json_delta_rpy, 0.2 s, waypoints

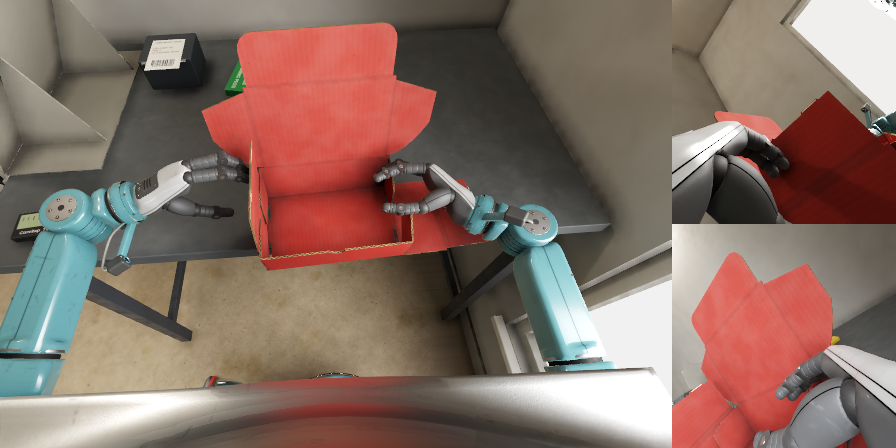R 433 -101 933, -13 98 -11, 98 15 10, 45, tips 18 24 126, 21 80 127, 7 89 125. L 437 151 944, 20 -81 -56, -24 51 -82, 69, tips 15 -5 125, 21 -88 126, 4 -89 125. Base. Camera 127 -3 1368, 50 -2 -86, -4 -100 0

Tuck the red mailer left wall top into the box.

{"right": {"position": {"x": -1.0, "y": 0.0, "z": -7.9}, "rotation": {"roll": 0.0, "pitch": 1.2, "yaw": -0.1}, "grip": 0.34, "thumb": {"thumb_x": -1.9, "thumb_y": 5.5, "thumb_z": -2.3}, "index": {"index_x": 0.0, "index_y": -6.1, "index_z": -1.7}, "middle": {"middle_x": -3.0, "middle_y": -9.0, "middle_z": -1.0}}, "left": {"position": {"x": 0.2, "y": -0.3, "z": 0.0}, "rotation": {"roll": 0.0, "pitch": 0.1, "yaw": 0.0}, "grip": 0.72, "thumb": {"thumb_x": 0.1, "thumb_y": 0.0, "thumb_z": 0.3}, "index": {"index_x": 0.0, "index_y": -0.6, "index_z": -0.4}, "middle": {"middle_x": 0.0, "middle_y": -0.4, "middle_z": 0.0}}, "base": {"forward": -0.3, "left": 0.1, "turn_left": 0.0}}
